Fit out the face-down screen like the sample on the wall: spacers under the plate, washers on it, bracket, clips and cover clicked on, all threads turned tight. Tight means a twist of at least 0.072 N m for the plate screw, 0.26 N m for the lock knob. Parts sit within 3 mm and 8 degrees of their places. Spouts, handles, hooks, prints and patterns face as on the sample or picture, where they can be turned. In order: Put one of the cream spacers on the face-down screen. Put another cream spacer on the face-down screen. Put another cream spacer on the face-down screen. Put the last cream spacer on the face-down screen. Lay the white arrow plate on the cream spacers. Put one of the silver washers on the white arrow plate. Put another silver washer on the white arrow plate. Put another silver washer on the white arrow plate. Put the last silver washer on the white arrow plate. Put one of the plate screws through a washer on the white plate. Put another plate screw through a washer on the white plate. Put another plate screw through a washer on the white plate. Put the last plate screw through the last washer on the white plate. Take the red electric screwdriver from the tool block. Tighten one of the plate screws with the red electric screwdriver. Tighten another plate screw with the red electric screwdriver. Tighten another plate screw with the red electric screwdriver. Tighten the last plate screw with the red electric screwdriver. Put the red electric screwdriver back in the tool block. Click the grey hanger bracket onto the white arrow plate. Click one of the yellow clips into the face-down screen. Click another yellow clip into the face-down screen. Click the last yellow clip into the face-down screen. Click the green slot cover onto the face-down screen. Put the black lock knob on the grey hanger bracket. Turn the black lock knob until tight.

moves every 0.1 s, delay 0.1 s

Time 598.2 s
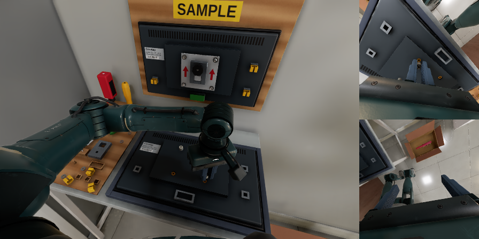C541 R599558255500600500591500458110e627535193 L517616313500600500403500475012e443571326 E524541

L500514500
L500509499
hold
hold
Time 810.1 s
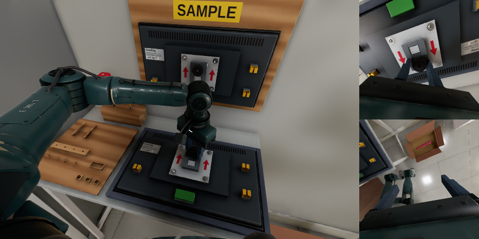C541 R599558255500600500591500458110e627535193 L509615335500600500423500564039e434553330 E524541

L500500500500439501500e499504499
L500500500500440500500
L500500500500439500500
L499501500500439500500e498504499
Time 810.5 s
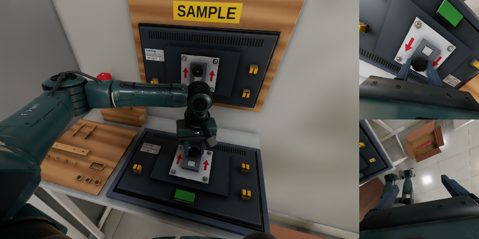C541 R599559255500600500591500458110e627535193 L509615335500600500405500469039e434557329 E524541

L500500500500439501500
L500500500500440501500
L500500500500439500500e500504499
L500500500500452500489
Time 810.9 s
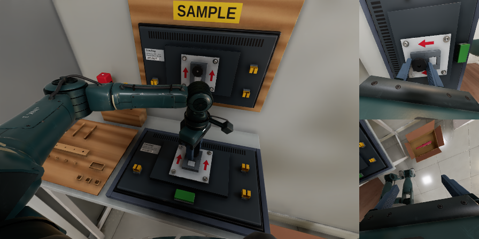C541 R599559255500600500591500458110e627535193 L509615335500600500454500411039e434558329 E524541

L500500500500476500500
hold
hold
L500500500500513500494
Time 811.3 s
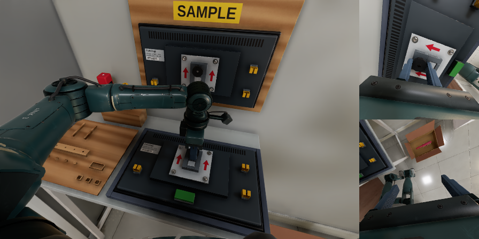C541 R599559255500600500591500458110e627535193 L509615335500600500485500401034e434559328 E524541

L500500500500535500500
L500500500500551500500
L500500500500557500500e501493502
L500500500500557499500
